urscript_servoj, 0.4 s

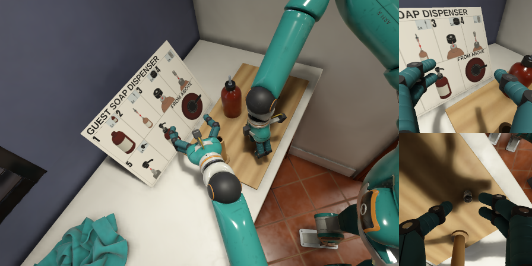R joints -39 140 42 122 107 -52 -56, 373 -272 62, 1 0 -100, -37 93 -1, 38, tips 0 -28 146, 12 27 147, -12 27 146. L joints 86 16 -56 80 -133 28 -71, 563 -270 208, 41 -88 -24, -91 -42 -1, 84, tips 0 51 145, 12 -50 147, -12 -50 147. Torso joints 450. Base. Camera 431 97 765, 16 -51 -84, -98 -3 -17
servoj([-0.6770, 2.4350, 0.7296, 2.1339, 1.8655, -0.9101, -0.9848]) # right
rq_move(179) # right
set_thumb([0.000, -0.028, 0.146]) # right
set_index([0.012, 0.027, 0.147]) # right
set_middle([-0.012, 0.027, 0.146]) # right
servoj([1.5036, 0.2855, -0.9720, 1.4019, -2.3209, 0.4881, -1.2357]) # left
rq_move(84) # left
set_thumb([0.000, 0.051, 0.145]) # left
set_index([0.012, -0.050, 0.147]) # left
set_middle([-0.012, -0.050, 0.147]) # left
set_torso([0.450])
set_base([0.000, 0.000, 0.0000])

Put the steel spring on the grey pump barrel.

servoj([-0.7637, 2.4383, 0.7759, 2.1311, 1.8061, -0.8992, -0.9480]) # right
rq_move(216) # right
set_thumb([0.000, -0.017, 0.146]) # right
set_index([0.012, 0.016, 0.147]) # right
set_middle([-0.012, 0.020, 0.146]) # right
servoj([1.5074, 0.2869, -0.9697, 1.4046, -2.3221, 0.4919, -1.2342]) # left
rq_move(82) # left
set_thumb([0.000, 0.052, 0.145]) # left
set_index([0.012, -0.051, 0.146]) # left
set_middle([-0.012, -0.051, 0.147]) # left
set_torso([0.449])
set_base([0.000, 0.000, -0.0002])
